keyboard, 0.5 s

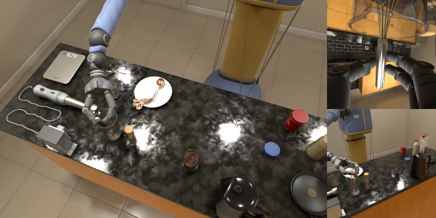R -283 818 440, 13 28 -95, 99 0 14, 16, tips 0 -21 176, 15 18 178, -15 18 178. Camera 1032, -3 86 51, 100 4 0

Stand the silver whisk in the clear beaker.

> z29 thumb 0 -15 0 index 0 16 0 middle 0 16 0
